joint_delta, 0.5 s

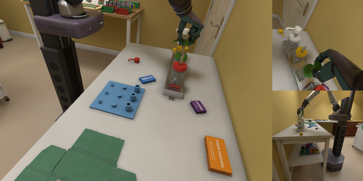R joints -4 38 -23 91 65 44 -91, 623 -28 1060, 0 0 -100, 83 56 0, 23, tips 16 27 124, 23 64 125, 6 66 124, -10 43 56, -22 42 51. Torso joints 781. Base. Camera 582 -708 1289, -18 76 -63, 96 28 7

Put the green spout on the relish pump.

R503502503502503498495485t500506499i499496499m500497500r500500500l501499501 B500500500
